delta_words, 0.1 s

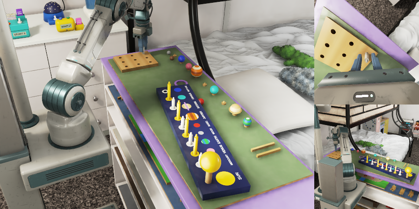R -77 700 1556, -1 100 0, 45 0 89, 29. Base. Camera 754, -1 56 83, 100 1 0

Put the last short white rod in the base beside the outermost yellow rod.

R left 1 up 1 near 1 close 29 B500500500
